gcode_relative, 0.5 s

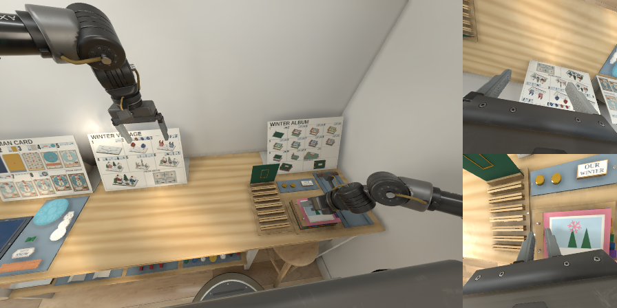R 393 -366 92, 38 26 -89, 17 -96 -21, 22. L 562 220 379, 0 0 -100, 0 100 0, 110. Base. Camera 130 -10 714, 69 -9 -72, -12 -99 0

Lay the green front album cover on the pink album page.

T1 G91 G1 X62.2 Y-2.8 Z20.3 A9.0 B-17.9 C21.3 S21.7
